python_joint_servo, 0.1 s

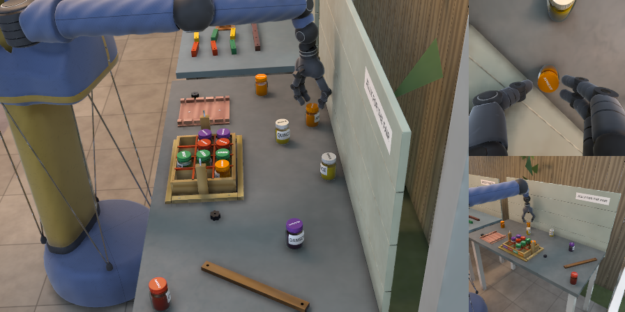R joints 97 3 -111 65 -71 11 4, 921 110 102, 8 2 -100, -87 49 -6, 52, tips 0 -38 176, 15 37 178, -15 37 178. Torso joints 695. Base. Camera 1214 -1734 1185, -25 78 -58, 96 27 -6
arm.servo_j([1.699, 0.047, -1.934, 1.142, -1.238, 0.196, 0.065])
arm.gripper.move(0.052)
arm.move_thumb(0.000, -0.038, 0.176)
arm.move_index(0.015, 0.037, 0.178)
arm.move_middle(-0.015, 0.037, 0.178)
torso.move(0.695)
base.move(0.000, 0.000, 0.000)

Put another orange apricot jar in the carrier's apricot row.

arm.servo_j([1.682, 0.046, -1.938, 1.138, -1.227, 0.183, 0.064])
arm.gripper.move(0.044)
arm.move_thumb(0.000, -0.034, 0.176)
arm.move_index(0.015, 0.032, 0.178)
arm.move_middle(-0.015, 0.032, 0.178)
